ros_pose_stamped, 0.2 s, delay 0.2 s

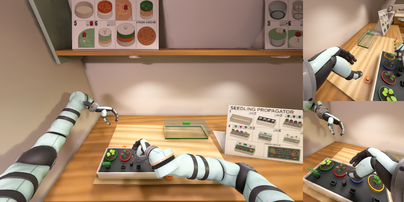R 409 83 156, 8 66 -75, 100 -3 7, 22, tips 13 22 104, 18 57 106, 3 57 105. L 567 226 200, -48 -45 -76, -76 64 10, 32, tips 12 -17 104, 18 -61 105, 4 -62 105. Base. Camera 123 1 596, 86 0 -51, 0 -100 0
right_pose: {position: {x: 0.4087, y: 0.0831, z: 0.1557}, orientation: {x: -0.664, y: -0.659, z: -0.276, w: 0.220}}
right_gripper: {position: 0.0217}
right_thumb: {thumb_x: 0.0128, thumb_y: 0.0225, thumb_z: 0.1044}
right_index: {index_x: 0.0179, index_y: 0.0568, index_z: 0.1056}
right_middle: {middle_x: 0.0034, middle_y: 0.0567, middle_z: 0.1049}
left_pose: {position: {x: 0.5666, y: 0.2260, z: 0.2000}, orientation: {x: 0.413, y: -0.841, z: 0.102, w: 0.334}}
left_gripper: {position: 0.0322}
left_thumb: {thumb_x: 0.0124, thumb_y: -0.0167, thumb_z: 0.1039}
left_index: {index_x: 0.0177, index_y: -0.0614, index_z: 0.1053}
left_middle: {middle_x: 0.0036, middle_y: -0.0616, middle_z: 0.1049}
base: {forward: 0.0000, left: 0.0000, turn_left: 0.000}

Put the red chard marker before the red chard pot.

right_pose: {position: {x: 0.4394, y: -0.0136, z: 0.1555}, orientation: {x: -0.666, y: -0.657, z: -0.272, w: 0.226}}
right_thumb: {thumb_x: 0.0129, thumb_y: 0.0219, thumb_z: 0.1044}
left_pose: {position: {x: 0.5662, y: 0.2259, z: 0.2000}, orientation: {x: 0.413, y: -0.841, z: 0.102, w: 0.334}}
left_gripper: {position: 0.0323}
left_thumb: {thumb_x: 0.0123, thumb_y: -0.0165, thumb_z: 0.1040}
left_index: {index_x: 0.0177, index_y: -0.0609, index_z: 0.1052}
left_middle: {middle_x: 0.0036, middle_y: -0.0621, middle_z: 0.1050}
